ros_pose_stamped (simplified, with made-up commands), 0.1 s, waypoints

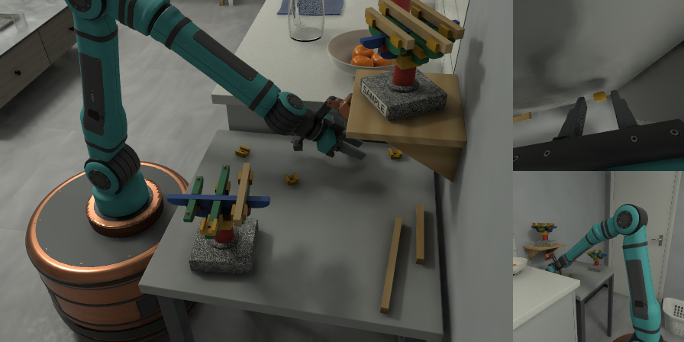R 830 -112 29, 82 14 -56, -14 99 5, 39. Base. Camera 762 -1138 805, -15 76 -64, 99 14 -7
pose: {position: {x: 0.8295, y: -0.1124, z: 0.0292}, orientation: {x: -0.049, y: 0.880, z: 0.056, w: 0.468}}
gripper: {position: 0.0390}
base: {forward: 0.0000, left: 0.0000, turn_left: 0.000}

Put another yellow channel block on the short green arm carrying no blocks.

pose: {position: {x: 0.8674, y: -0.1107, z: 0.0310}, orientation: {x: -0.067, y: 0.882, z: 0.037, w: 0.465}}
